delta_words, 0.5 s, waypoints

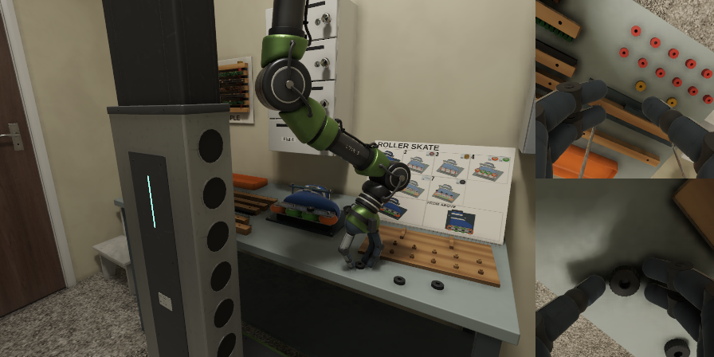R 228 409 671, 0 100 0, 95 0 32, 30, tips 0 -24 145, 12 23 147, -12 23 147. L -423 148 1176, 0 100 0, -98 0 20, 28, tips 0 23 146, 12 -22 146, -12 -22 146. Base. Camera 426, -1 26 97, 100 3 0

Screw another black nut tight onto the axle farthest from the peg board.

R down 1 close 26t500508500i500491500m500491500 L right 0 open 1t500500500i500500500m500500500 B500500500
